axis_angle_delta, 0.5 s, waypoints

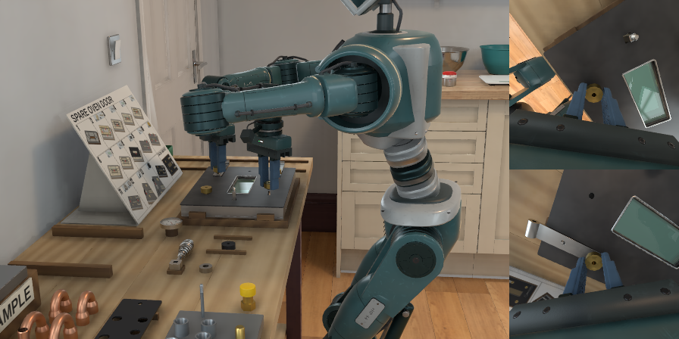R 458 -1 75, 1 0 -100, -80 60 -1, 25. L 275 115 79, 1 0 -100, 87 -50 1, 25. Base. Camera -225 1559 558, 33 -90 -28, -94 -34 -2

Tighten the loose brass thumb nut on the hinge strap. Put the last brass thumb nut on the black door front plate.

right position: -0.1 0.1 -0.1; rotation: 0.31 0.91 0.27 0.2; gripper: 1.6
left position: 0.1 0.1 -1.2; rotation: -0.01 0.00 1.00 0.5; gripper: 1.7
base: 0.0 0.0 0.0
